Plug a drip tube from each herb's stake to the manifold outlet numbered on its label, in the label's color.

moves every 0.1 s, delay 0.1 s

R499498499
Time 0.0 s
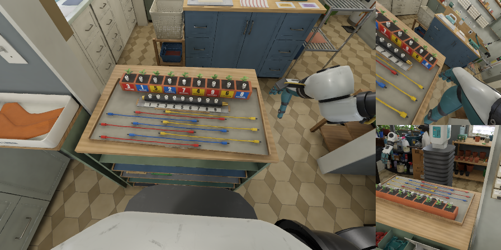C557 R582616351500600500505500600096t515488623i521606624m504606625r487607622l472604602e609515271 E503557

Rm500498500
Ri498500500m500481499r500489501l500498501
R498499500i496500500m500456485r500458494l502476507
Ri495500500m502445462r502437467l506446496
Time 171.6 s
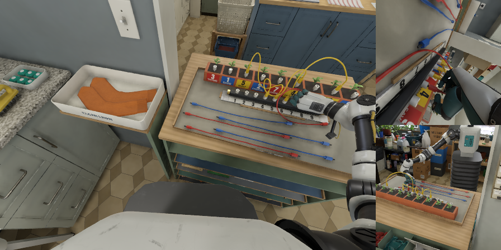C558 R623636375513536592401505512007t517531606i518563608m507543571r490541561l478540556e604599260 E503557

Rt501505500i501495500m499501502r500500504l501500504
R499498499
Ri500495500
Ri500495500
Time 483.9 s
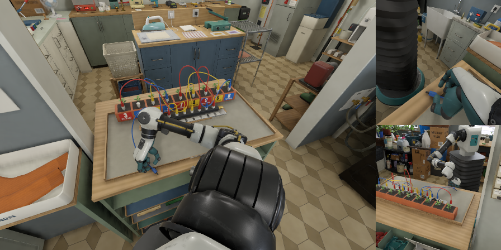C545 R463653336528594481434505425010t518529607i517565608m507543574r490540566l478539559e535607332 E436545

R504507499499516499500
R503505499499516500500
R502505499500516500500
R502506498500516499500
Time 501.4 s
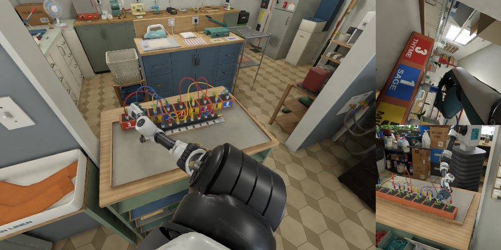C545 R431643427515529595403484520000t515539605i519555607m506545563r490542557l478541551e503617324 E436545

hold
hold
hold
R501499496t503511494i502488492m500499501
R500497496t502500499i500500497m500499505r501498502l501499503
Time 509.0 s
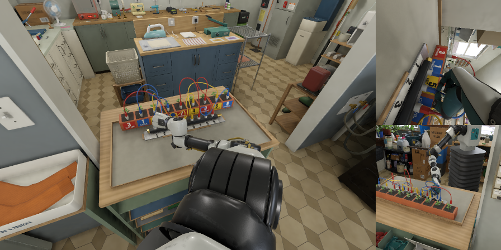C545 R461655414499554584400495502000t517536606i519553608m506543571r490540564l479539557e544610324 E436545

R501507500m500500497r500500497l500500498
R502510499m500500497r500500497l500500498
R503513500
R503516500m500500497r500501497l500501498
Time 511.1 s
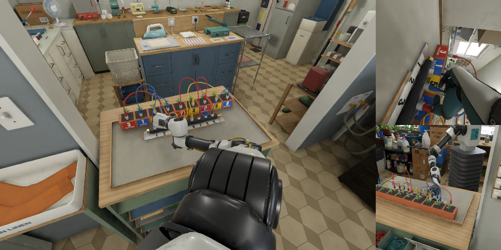C545 R462656413500554584400496502015t517525606i518567607m506543570r490541563l479539557e545610323 E436545

R499492473501501500500i498511500l500500501
R505491467504502499500t500500499
R512490463507504498500i500496501
R518491461509505497500i501493501
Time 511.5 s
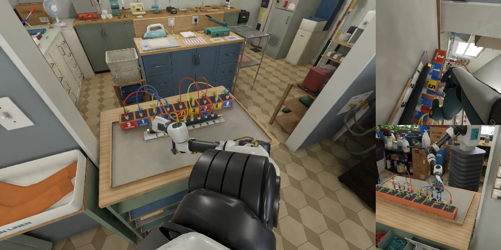C545 R464653403501552585400496504029t517519606i515582607m506544574r490540566l478539559e552606322 E436545

R522493461511506497500
R524495462512507497500
R524495462512507497500
R523495464511506497500
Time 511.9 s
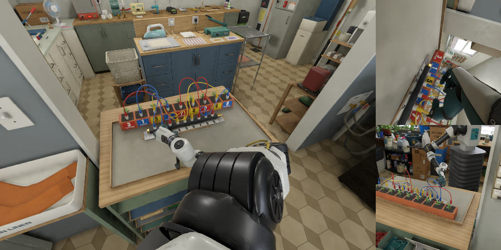C545 R473650387511538592401499512025t517519606i516575608m506544574r490540566l478539559e562604315 E436545

R521496468509505498500
R518497473507504498500
R514497479504503498500
R507498488502502499500
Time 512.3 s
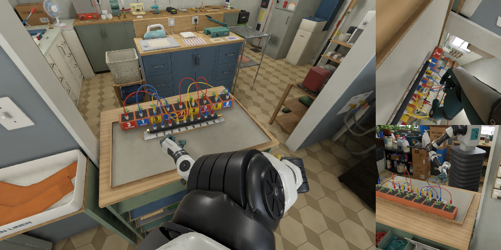C545 R483648373519524595402500520025t517519606i516575608m506544574r490540566l478539559e569606304 E436545

R501499497
hold
hold
hold
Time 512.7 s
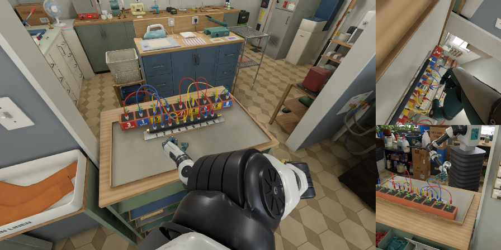C545 R486647370521523595402500521025t517519606i516575608m506544574r490540566l478539559e570606301 E436545

hold
hold
hold
hold
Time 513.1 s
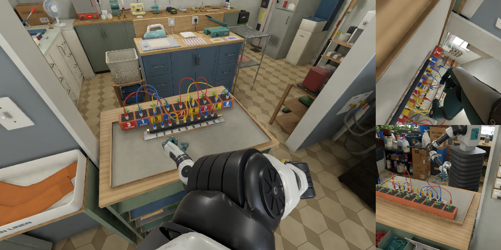C545 R486647370521523595402500521025t517519606i516575608m506544574r490540566l478539559e570606301 E436545

hold
hold
hold
hold
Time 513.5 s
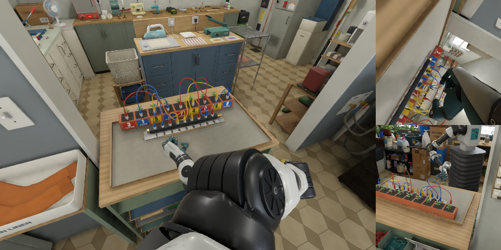C545 R486647370521523595402500521025t517519606i516575608m506544574r490540566l478539559e570606301 E436545

done
